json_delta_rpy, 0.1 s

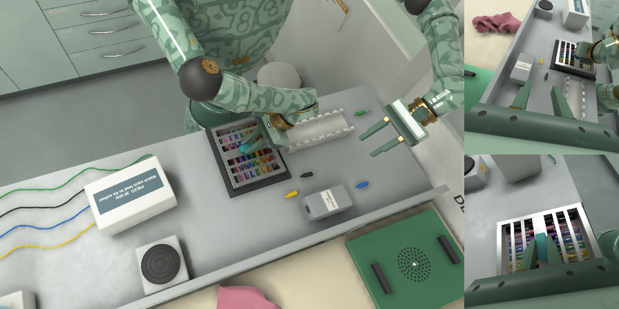R 412 -83 933, -1 -65 -76, -100 2 0, 19. L 573 174 1064, 2 -71 -71, -100 -3 0, 40. Base. Camera 769 -328 1760, -38 21 -90, 37 93 6

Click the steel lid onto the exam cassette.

{"right": {"position": {"x": 0.5, "y": 0.1, "z": -2.3}, "grip": 0.00}}
